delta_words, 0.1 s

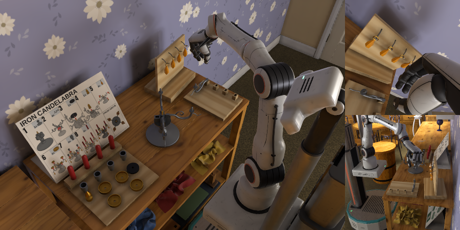R 161 920 1270, 26 96 13, -59 5 80, 20, tips 21 45 177, 33 87 177, 9 87 178, -14 57 94, -30 55 85. Base. Camera 1154, 1 72 69, 100 -1 0

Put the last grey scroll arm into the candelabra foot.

R right 12 down 31 away 21 tipaway 3 ccw 8 tipleft 1 close 1t501499499r500500499l500500500 B500500500
